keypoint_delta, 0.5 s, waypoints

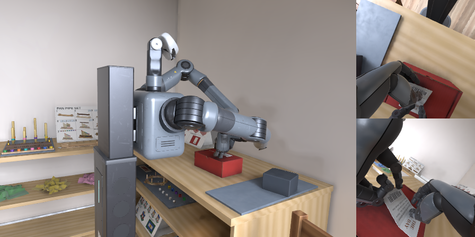R 260 350 1322, -41 90 14, -68 -40 61, 12, tips 18 33 123, 25 62 124, 6 62 125, -13 40 66. L 217 333 1258, -8 59 80, -6 -81 59, 21, tips 16 -30 123, 25 -67 125, 6 -67 125, -13 -41 61. Base. Camera 1216, 0 13 99, 100 -3 0

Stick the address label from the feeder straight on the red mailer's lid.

R502508500511506488487492509t496483502i500500500m500500500r500499501 L486498486500496503500504497t500503500i500499500m500496498r500500505 B500500500
